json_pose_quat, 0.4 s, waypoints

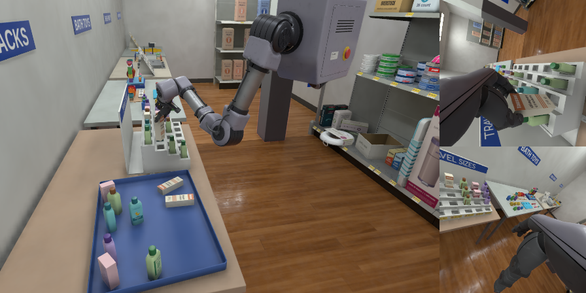R 432 -249 468, 0 0 -100, 100 0 0, 96, tips 15 -12 123, 26 105 124, 5 106 125, -16 106 122, -40 102 103. L 557 309 288, 49 27 -83, -50 87 -1, 36, tips 15 -20 125, 23 -71 126, 5 -71 125, -12 -43 56, -28 -40 51. Base. Camera -492 954 742, 63 -63 -44, -70 -72 3
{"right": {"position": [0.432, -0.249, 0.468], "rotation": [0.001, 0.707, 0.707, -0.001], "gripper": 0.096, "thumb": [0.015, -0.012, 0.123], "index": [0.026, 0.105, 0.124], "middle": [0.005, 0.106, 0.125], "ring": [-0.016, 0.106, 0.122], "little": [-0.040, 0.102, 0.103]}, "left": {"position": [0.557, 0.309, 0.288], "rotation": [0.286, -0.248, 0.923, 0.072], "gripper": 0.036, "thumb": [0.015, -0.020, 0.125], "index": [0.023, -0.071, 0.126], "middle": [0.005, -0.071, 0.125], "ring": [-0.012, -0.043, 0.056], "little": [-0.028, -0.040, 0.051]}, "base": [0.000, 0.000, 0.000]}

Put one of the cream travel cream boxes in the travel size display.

{"right": {"position": [0.433, -0.248, 0.468], "rotation": [0.000, 0.707, 0.707, 0.000]}, "left": {"position": [0.668, 0.238, 0.349], "rotation": [0.273, -0.386, 0.873, 0.120], "gripper": 0.021, "thumb": [0.016, -0.031, 0.123], "index": [0.022, -0.064, 0.124], "middle": [0.005, -0.065, 0.123], "little": [-0.027, -0.040, 0.051]}}
